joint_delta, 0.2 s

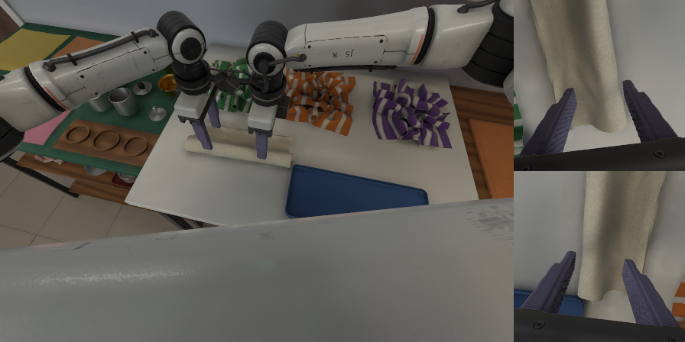R joints 87 20 -102 91 -94 78 1, 462 -62 854, 1 -1 -100, 94 -33 2, 62. L joints 74 20 -82 81 74 -89 -49, 507 77 854, 2 -1 -100, -94 33 -2, 62. Torso joints 375. Base. Head -6 62. Camera 134 -7 1325, 47 -5 -88, -10 -99 0

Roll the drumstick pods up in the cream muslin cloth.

R497496503505505502506500 L498501500512504491511500 B500500500 E500500
